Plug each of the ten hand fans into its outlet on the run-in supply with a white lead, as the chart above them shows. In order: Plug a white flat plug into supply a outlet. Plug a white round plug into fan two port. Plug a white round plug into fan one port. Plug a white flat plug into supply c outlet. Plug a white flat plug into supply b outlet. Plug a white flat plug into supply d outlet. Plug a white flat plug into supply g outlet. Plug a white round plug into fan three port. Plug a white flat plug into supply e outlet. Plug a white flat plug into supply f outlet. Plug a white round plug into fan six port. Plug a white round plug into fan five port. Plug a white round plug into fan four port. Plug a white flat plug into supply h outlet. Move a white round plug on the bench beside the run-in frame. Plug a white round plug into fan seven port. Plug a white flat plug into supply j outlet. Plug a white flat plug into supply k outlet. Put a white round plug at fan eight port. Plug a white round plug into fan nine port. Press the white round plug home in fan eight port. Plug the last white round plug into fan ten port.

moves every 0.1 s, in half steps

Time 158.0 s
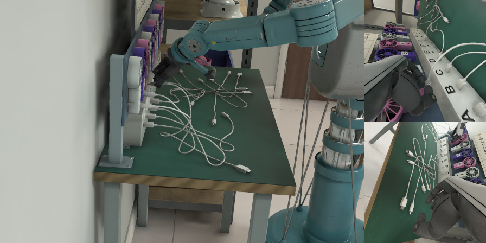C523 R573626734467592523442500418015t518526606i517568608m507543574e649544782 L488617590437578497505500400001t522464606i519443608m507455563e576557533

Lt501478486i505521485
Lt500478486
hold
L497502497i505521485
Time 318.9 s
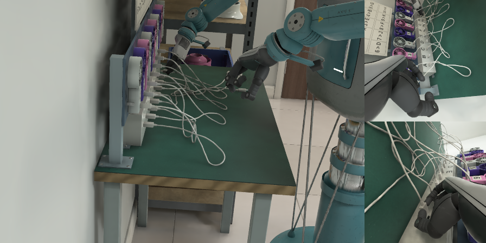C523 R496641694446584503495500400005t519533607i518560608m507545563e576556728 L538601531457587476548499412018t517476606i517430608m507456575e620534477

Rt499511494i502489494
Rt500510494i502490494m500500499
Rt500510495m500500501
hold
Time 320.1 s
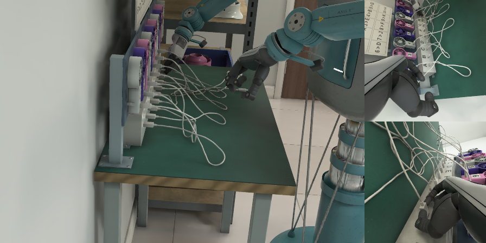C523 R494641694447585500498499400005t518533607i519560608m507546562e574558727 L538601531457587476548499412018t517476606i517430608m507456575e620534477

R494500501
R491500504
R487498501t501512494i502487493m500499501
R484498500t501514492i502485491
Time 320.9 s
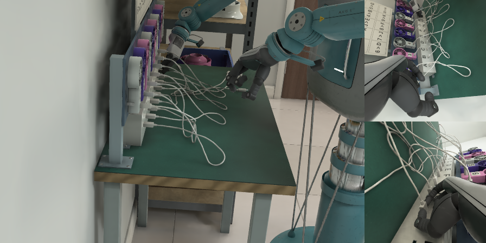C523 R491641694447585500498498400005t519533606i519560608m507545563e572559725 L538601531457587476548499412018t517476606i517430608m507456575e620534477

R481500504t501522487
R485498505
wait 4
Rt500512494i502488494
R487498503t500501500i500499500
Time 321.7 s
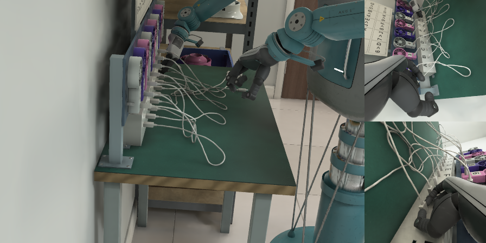C523 R491641694447585500499499400005t520533606i518560608m507545563e571559725 L538601531457587476548499412018t517476606i517430608m507456575e620534477

R491498502t500499500i500501500
R500498502t499498500i500502500
R510492500t499497501i500502500
R519486498t499496501i499503500
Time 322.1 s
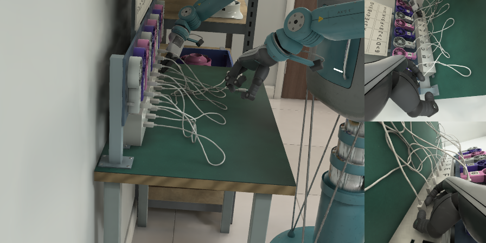C523 R492640694447585500498499400009t519530607i518562608m507545563e572558726 L538601531457587476548499412018t517476606i517430608m507456575e620534477

R527482500t499494501i499506500m500499504
R536478502500504500500t498496500m500498507
R545480508500512500500m500498508
R554484514500518498500t499500499m500500506
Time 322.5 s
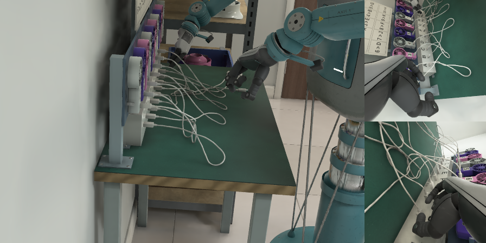C523 R500636695447585504492499400015t518525607i517568608m507543570e579553731 L538601531457587476548499412018t517476606i517430608m507456575e620534477

R557488521499526496500m499501504
R556490527499534496500m499501503
R553490530498536498500
R553490530498536498500m500500501
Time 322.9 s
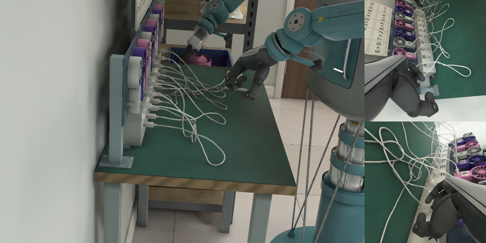C523 R512634701451586515468499405015t518526606i517568608m506544574e589544736 L538601531457587476548499412018t517476606i517430608m507456575e620534477

R553492530499538496500
R551494528498538498500
R549498529500536498500
R547500529500536500500
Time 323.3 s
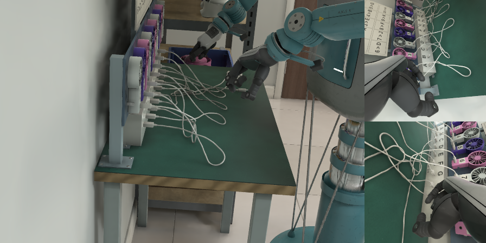C523 R522633707457587526446499416015t518526606i517568608m506544574e599539738 L538601531457587476548499412018t517476606i517430608m507456575e620534477

R547502527500538500500
R545502526500538500500
R547502529500538500500
R545502528500538500500
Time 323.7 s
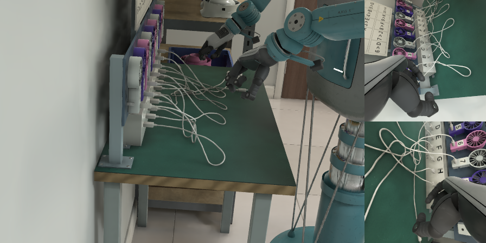C523 R533633715468587538422499437015t518526606i517568608m506544574e607538739 L538601531457587476548499412018t517476606i517430608m507456575e620534477

R545502526500538500500
R545504526502538498500
R543504526502536498500
R544506524502536500500
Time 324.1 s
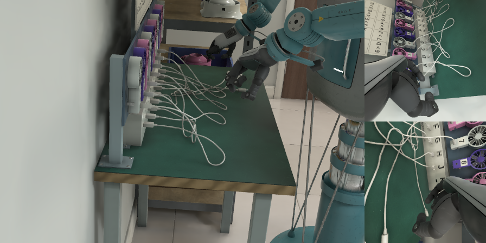C523 R543634720480586546408500461015t518526606i517568608m506544574e612537739 L538601531457587476548499412018t517476606i517430608m507456575e620534477

R543510520502536500500
R544514516502538500500
R544516514502538498500e473502500
R544516512504538499500e457502499
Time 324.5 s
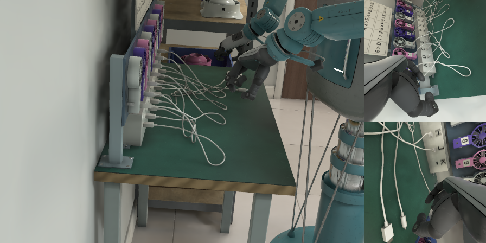C523 R553636724494586551401500488015t518526606i517568608m506544574e610538740 L538601531457587476548499412018t517476606i517430608m507456575e620534477

R544516514504538499500e459504499
R542516513504538499500e464512498
R540514513504536499500e464514496
R536514512502532498500e466512495
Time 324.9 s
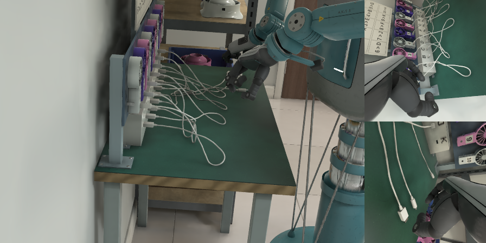C523 R563640727508584553401500515015t518526606i517568608m506544574e602540739 L538601531457587476548499412018t517476606i517430608m507456575e620534477

R529510508502524498500
R519506506502516498500
hold
R502502500500502500500
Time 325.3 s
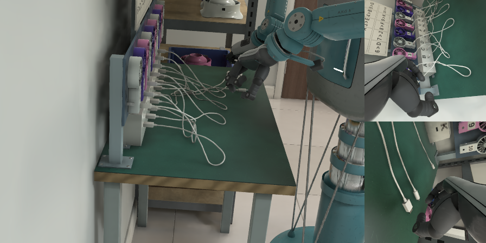C523 R566641728514584553403500524015t518526606i517568608m506544574e599541738 L538601531457587476548499412018t517476606i517430608m507456575e620534477

hold
hold
R500510500500502500500
R498522498500504500500
R499534496500504500500
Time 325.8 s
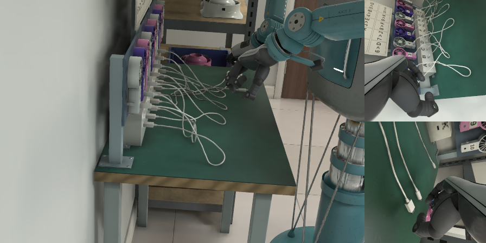C523 R566643728514584552403500526015t518526606i517568608m506544574e597543738 L538601531457587476548499412018t517476606i517430608m507456575e620534477

R499540496500506500500
R499536496
R500528498
R502520500
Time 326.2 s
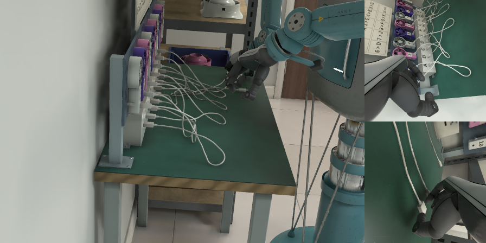C523 R566651727516584552404500529015t518526606i517568608m506544574e590549736 L538601531457587476548499412018t517476606i517430608m507456575e620534477

R502512500
R500506498
hold
hold
Rt500505500i500495500
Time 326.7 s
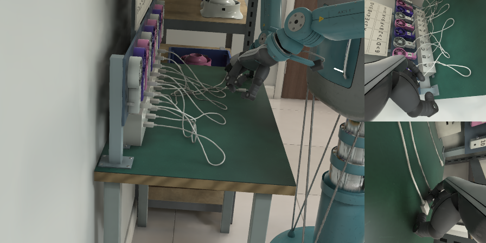C523 R567652727515584552404500529015t517526606i517568607m506544574e589550735 L538601531457587476548499412018t517476606i517430608m507456575e620534477

hold
hold
Ri501495500
hold
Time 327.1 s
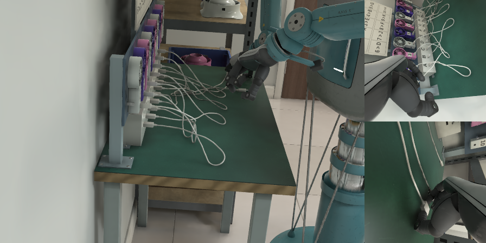C523 R566652727515584552404500529009t517530606i517565607m506544574e589550735 L538601531457587476548499412018t517476606i517430608m507456575e620534477

R502504498500500498500t501501500i501495500
Rt500502500
Ri500496501
Ri500501501
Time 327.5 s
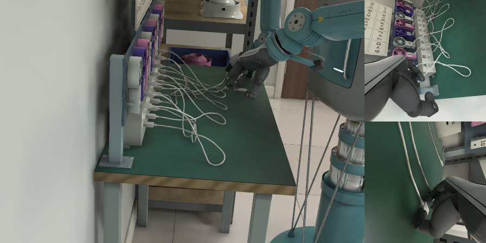C523 R566652727516584552404500529006t517532606i518562607m506544574e588550735 L538601531457587476548499412018t517476606i517430608m507456575e620534477

Rt501506497i501493497m500500499
Rt502515492i503486492m500500497
Rt503520488i504480487
R502496498i504480488m500500497
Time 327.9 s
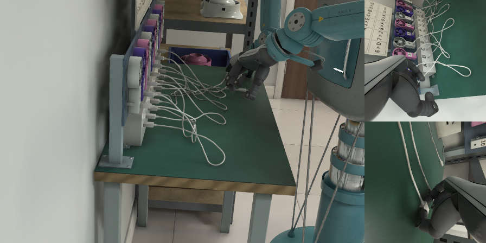C523 R566652727516584552404500529004t517533606i519562607m506544571e588550735 L538601531457587476548499412018t517476606i517430608m507456575e620534477

R500486498t503520488i504479488m500500497
R496474501500496500500t502519489i503481489m500500497
R492466500498492502500t502516491i503484491m500500497
R485468501496482501500t501512493i503488493m500500497
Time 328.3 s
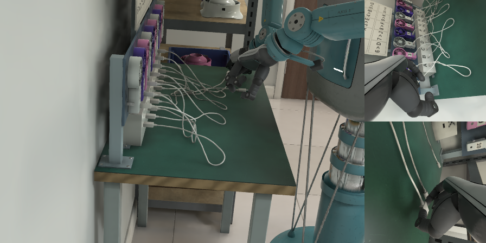C523 R566647727514584552404500526004t518533607i518561608m506544568e593546737 L538601531457587476548499412018t517476606i517430608m507456575e620534477

R473474500491472502500t501509495i502490495m500500497
R467480501489464502500m500500497
R465482501489462502500t501510494i501489494m500500497
R465482502490462500500t501513493i502487493m500501498
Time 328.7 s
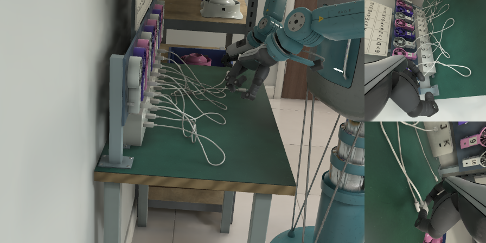C523 R559642727501588548400500503004t518533606i519561608m506544564e602539739 L538601531457587476548499412018t517476606i517430608m507456575e620534477

R465482502488462499500t501515491i502485491
R465482501488462499500t502517490i502483489m500501499
R465482502488462499500t502519489i501482488
R462486498490462498500t503521487i502480486
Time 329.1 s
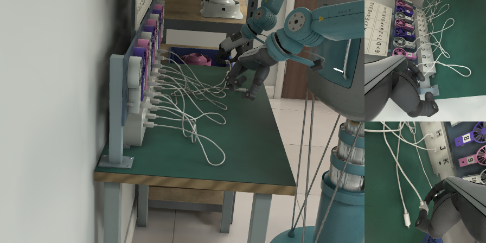C523 R551639727490591540403500475005t518533606i519560608m506545563e608532739 L538601531457587476548499412018t517476606i517430608m507456575e620534477

R459490491494462499500i504480486
R454492486498462500500
R450492483498460500500
R453494481498460500500
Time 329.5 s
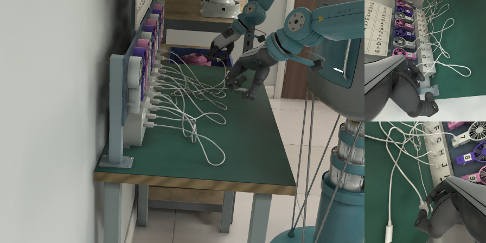C523 R541637724480592533415500448004t518533607i518560608m506545563e607532739 L538601531457587476548499412018t517476606i517430608m507456575e620534477

R453494481500462500500
R451494481500462500500
R450494483500462500500
R450498483500462502500
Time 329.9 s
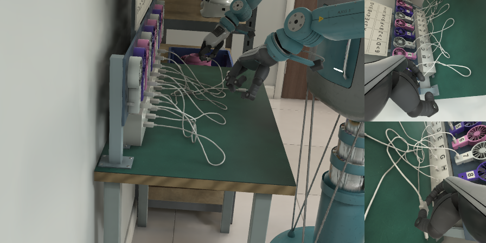C523 R530636720472592526433501426004t518533606i518560607m506545563e604537739 L538601531457587476548499412018t517476606i517430608m507456575e620534477

R449502481501462504500
R447508478505462507500
R447512478506462510500
R445514480504462511500t501519488i504482488
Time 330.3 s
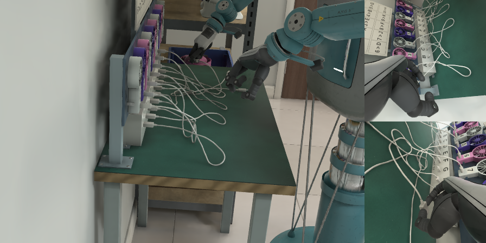C523 R519637715461590519456500410004t518534606i518560607m506545563e598545738 L538601531457587476548499412018t517476606i517430608m507456575e620534477

R445514482504462511500t501515491i503485491
R443512481506464511500t500512494i502488493m500501499
R443514481503464513500t500508496i501491495e422508471 Le502500500
R447514482502466511500e433522469
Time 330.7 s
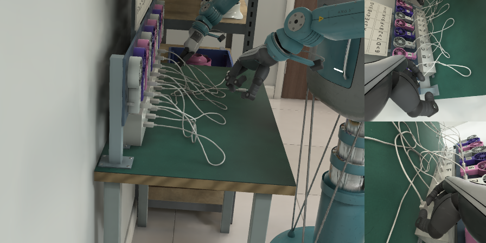C523 R506640711450586509482500402004t518534606i518560607m506546562e582547733 L538601531457587476548499412018t517476606i517430608m507456575e620534477

R452512485502474509500i502491495e449526472
R459506491501484506500e460520475
R468502497m500499501
R480500500
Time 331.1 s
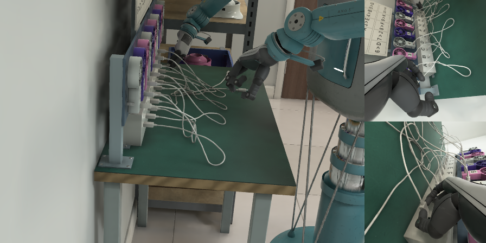C523 R497641709446584502496500400004t518533606i518560608m506546562e573551728 L538601531457587476548499412018t517476606i517430608m507456575e620534477

R492500500
hold
hold
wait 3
R500500502
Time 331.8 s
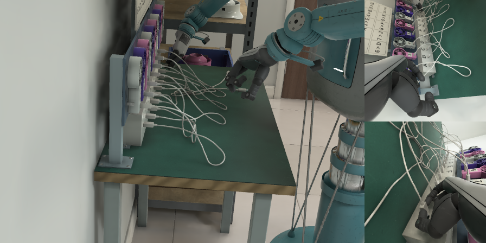C523 R496641709446584503495500400004t518533606i518560608m506545563e572552727 L538601531457587476548499412018t517476606i517430608m507456575e620534477

hold
hold
hold
R498502502496498499500
R494502501494498501500
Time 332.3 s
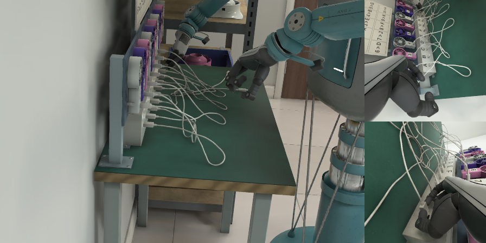C523 R496642709446584502496499400005t518533606i518560608m506545563e572552727 L538601531457587476548499412018t517476606i517430608m507456575e620534477

R490502500
R490500500
R494500501498500500500
R494500499
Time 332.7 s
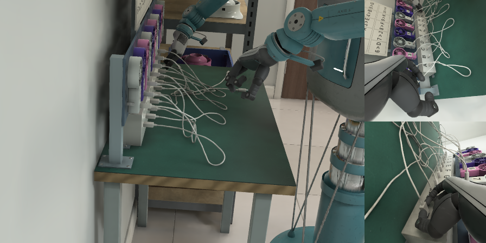C523 R494642709445584499496497400005t518533606i518560608m506545563e570553726 L538601531457587476548499412018t517476606i517430608m507456575e620534477

R494500501
R491498502
R487498501t500510495i502489494
R484498500t500513494i502487492
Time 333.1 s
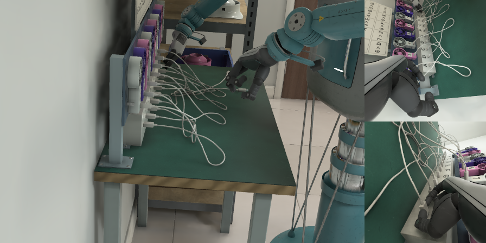C523 R493642709446584499497496400005t518533606i519560608m506545563e569554725 L538601531457587476548499412018t517476606i517430608m507456575e620534477

R483500502t501515492i503485490
R483500504t501517491i504483489
R479498504t501519490i504481488
R477498503t501521488i505480486
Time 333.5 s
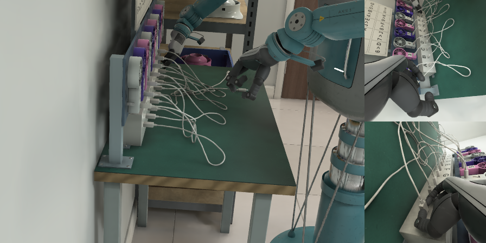C523 R492642709446584499497496400005t519533606i518561607m506545563e568555724 L538601531457587476548499412018t517476606i517430608m507456575e620534477

hold
hold
hold
hold
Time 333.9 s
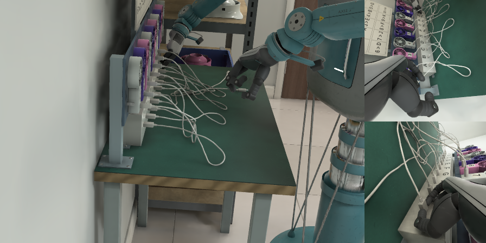C523 R491642709446584499497496400005t519533606i518560607m506545563e567555723 L538601531457587476548499412018t517476606i517430608m507456575e620534477

R494500501t499511494i502489494
R500500500t500500499i500499500
Rt500499500i500501500
R502502500t500498500i500502500
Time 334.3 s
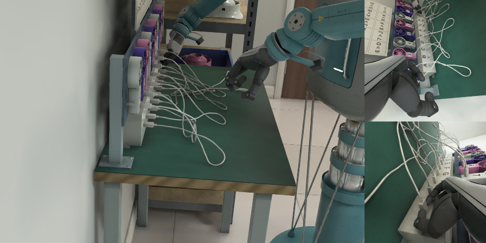C523 R491642709445584499496497400006t520532606i518561607m506545563e568555724 L538601531457587476548499412018t517476606i517430608m507456575e620534477

R513502499502500500500t500497501i500503500
R523502497504500499500t500496501i500503500
R529502498504500499500t500497500
R529502498504500499500t499499499m500499505
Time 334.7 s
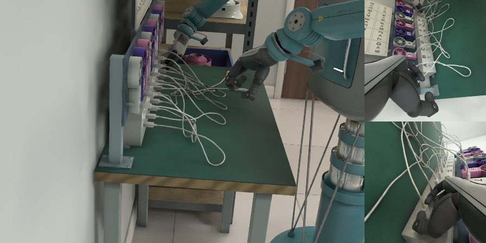C523 R496642708446584501496499400012t519528606i518564607m506545563e571553726 L538601531457587476548499412018t517476606i517430608m507456575e620534477

R518502500t498500500m500499506
R506500499i499501500m500500506
Rm500500506
Rt500503500i500498501m500500506
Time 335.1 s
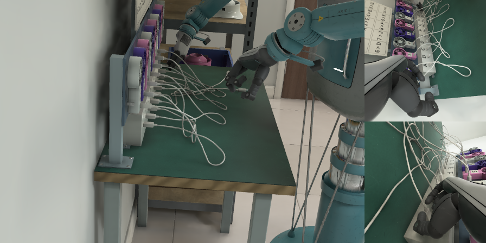C523 R497642708446584502496500400011t518528607i517565607m506544571e573552728 L538601531457587476548499412018t517476606i517430608m507456575e620534477

Rt500505500i501496501
Rt500505500
Ri501495500m500500501
Rt500502500i500495500
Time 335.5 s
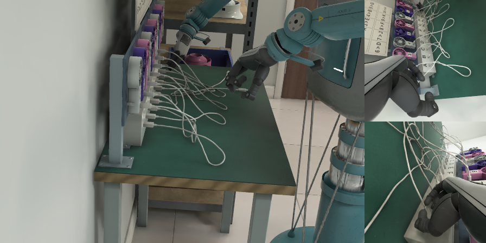C523 R497642708446584502496500400004t518533607i519560608m506544574e573552728 L538601531457587476548499412018t517476606i517430608m507456575e620534477

hold
Rt500502500
Rt500502500
Rt500499499i500498499
Rt500503497i501495497m500500498
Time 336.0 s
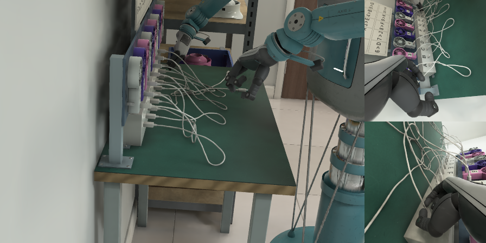C523 R497642708446584502496500400000t518535607i518557608m506544574e573552728 L538601531457587476548499412018t517476606i517430608m507456575e620534477

Rt500499499i500499499m500500501
R498500502t500503499i500497499m500500499
R495502503t500504499i500497499m500500497
R493500505i501496498
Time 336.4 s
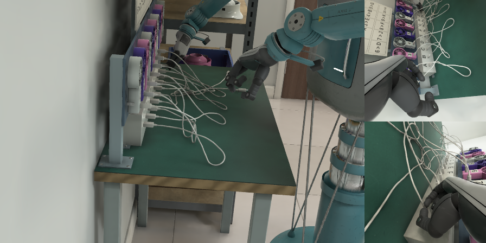C523 R497642709446584502496500400000t518537605i519555607m506543573e572552727 L538601531457587476548499412018t517476606i517430608m507456575e620534477

R491498504t500500502i500503501m500500502
R488498499m500500502
R486498497i499503502m500500502
R486498499t499498502i499503502m500500501
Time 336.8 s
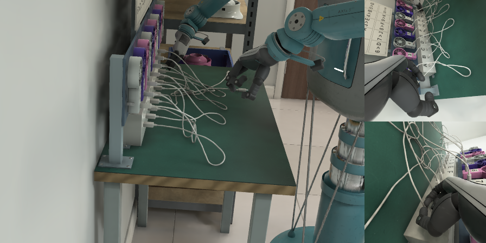C523 R496642709446584502497500400000t519538606i519557607m506543573e572552727 L538601531457587476548499412018t517476606i517430608m507456575e620534477

R487498501t498498502
R487498501
R486500499t498498501i499502501
R486500499500502502500t497497501
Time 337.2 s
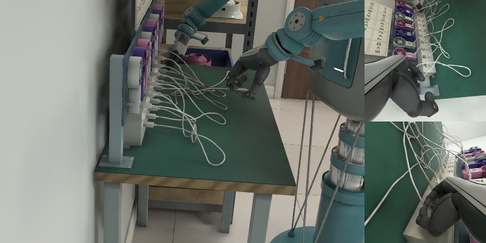C523 R496642709446584502497500400000t519538606i519557607m506543574e571553726 L538601531457587476548499412018t517476606i517430608m507456575e620534477

hold
Ri499503502
hold
Rt497494502i498507503
R488498499t496486503i497514502
R490498500t495484502i496518502
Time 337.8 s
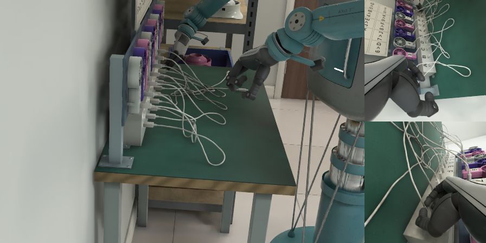C523 R496642709446584502496500400002t518534606i518560607m506543574e571553726 L538601531457587476548499412018t517476606i517430608m507456575e620534477

R494498501t495483502i496517502
R506502499t500496499i499506500
R516494501t502503498i500496499
R520486500i501493499
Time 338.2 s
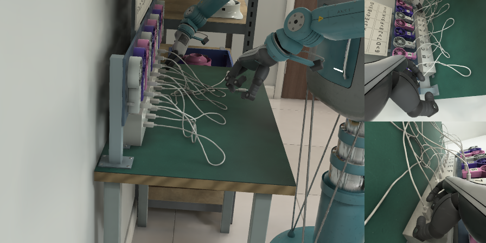C523 R496642709445584502496500400021t515522607i516573608m506543574e572552727 L538601531457587476548499412018t517476606i517430608m507456575e620534477

R527482498t502504499
R535478498500504500500t501501500
R544480497500512500500t501501500i501497500
R544482497500522498500t500501500i500497500
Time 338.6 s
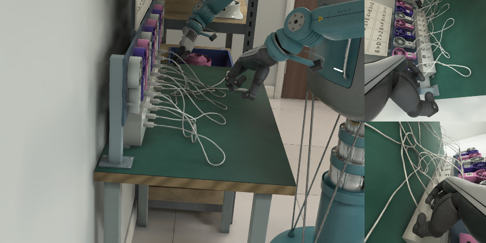C523 R504637709446584505492500400015t517526606i517568608m506543574e581548733 L538601531457587476548499412018t517476606i517430608m507456575e620534477

R542484497500530498500i500499500
R538486496498536500500t500503499i500496498m500500499
R535488498498538500500t500501500i500499500m500500501
R535490498500538498500t500501499i500497499m499500500
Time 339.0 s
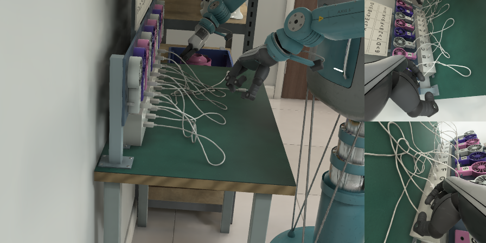C523 R512635709449584518467500406011t517528606i518564607m506543574e593545737 L538601531457587476548499412018t517476606i517430608m507456575e620534477

R533490497500538500500t500500501i500501501m500500501
R531490497498538500500
R529492498498538500500e510480500
R529498498500538500500
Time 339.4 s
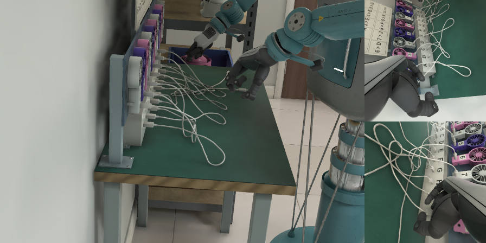C523 R519633709457585531442500419011t517528607i518565608m506543574e598540738 L538601531457587476548499412018t517476606i517430608m507456575e620534477

R527498498500538500500
R527500498500538498500
R527500500500538498500
R525502499500538500500
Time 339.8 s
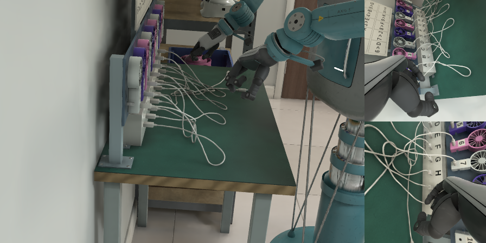C523 R525632709468585542421500438011t517528607i518565608m506543574e598539738 L538601531457587476548499412018t517476606i517430608m507456575e620534477

R525502499500538500500
R525500499498538500500
R525500497498538500500
R525500497500540500500
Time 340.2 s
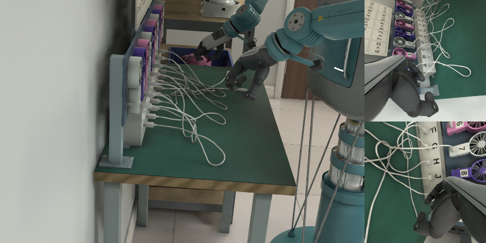C523 R531632709480586548407499463011t517528607i518565608m506543574e596541738 L538601531457587476548499412018t517476606i517430608m507456575e620534477

R525500497500540498500
R526502495500538498500
R523502489500538500500
R522504484500538500500
